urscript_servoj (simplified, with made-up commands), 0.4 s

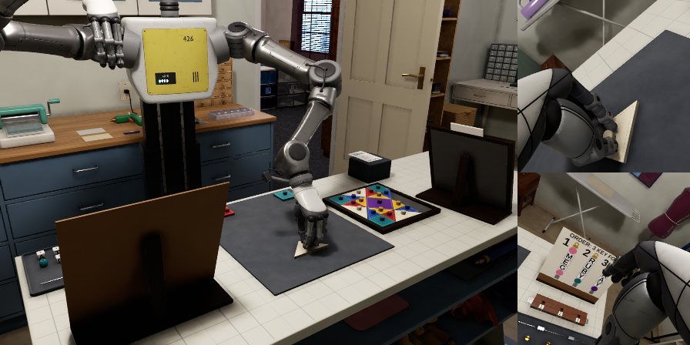R joints 72 72 -29 115 -102 102 -126, 531 -240 1318, 0 0 -100, 100 0 0, 104, tips 9 -10 133, 25 112 135, 7 113 135, -11 113 131. L joints 65 42 -99 84 29 -48 98, 734 184 849, 0 0 -100, -100 -9 0, 7, tips 16 -37 135, 26 -60 136, 7 -61 135, -11 -44 69. Torso joints 825. Base. Camera 1603 -327 1423, -86 37 -35, 39 92 0
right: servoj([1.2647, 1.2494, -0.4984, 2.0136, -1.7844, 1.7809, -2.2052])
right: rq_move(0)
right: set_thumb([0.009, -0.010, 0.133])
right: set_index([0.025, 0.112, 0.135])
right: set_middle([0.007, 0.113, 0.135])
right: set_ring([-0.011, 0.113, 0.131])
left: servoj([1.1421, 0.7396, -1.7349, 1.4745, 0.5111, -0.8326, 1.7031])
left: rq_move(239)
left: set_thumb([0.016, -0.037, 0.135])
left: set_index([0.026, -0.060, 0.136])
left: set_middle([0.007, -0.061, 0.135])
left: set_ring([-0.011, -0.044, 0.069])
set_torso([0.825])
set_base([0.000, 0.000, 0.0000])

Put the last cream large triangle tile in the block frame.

right: servoj([1.2655, 1.2494, -0.4981, 2.0145, -1.7839, 1.7817, -2.2042])
left: servoj([1.1595, 0.7850, -1.7160, 1.5455, 0.5202, -0.8837, 1.7145])
left: rq_move(255)
left: set_thumb([0.017, -0.046, 0.132])
left: set_index([0.025, -0.055, 0.134])
left: set_middle([0.007, -0.057, 0.134])
left: set_ring([-0.011, -0.044, 0.065])
set_base([0.000, 0.000, -0.0001])
